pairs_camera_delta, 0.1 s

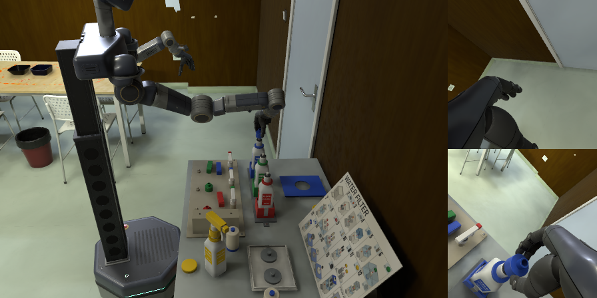R 165 -76 1531, 1 85 53, -24 -52 82, 30, tips 15 25 124, 24 70 125, 6 69 125, -10 42 56, -22 42 51. L -219 -458 1994, 0 85 53, -59 43 -68, 96, tips 15 12 123, 21 -106 124, 4 -106 125, -13 -107 122, -28 -104 102. Base. Camera 986, 0 -85 -53

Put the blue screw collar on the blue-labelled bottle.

R: position x=+0 y=+1 z=+1 grip=-15 thumb thumb_x=+1 thumb_y=+11 thumb_z=-3 index index_x=-1 index_y=-7 index_z=-2 middle middle_x=+0 middle_y=-5 middle_z=-1 ring ring_x=+0 ring_y=+0 ring_z=+0 little little_x=+0 little_y=+0 little_z=+0 | L: position x=+0 y=+0 z=+0 rotation rx=+0.1 ry=+0.0 rz=+0.0 | base forward=+0 left=+0 turn_left=+0.0
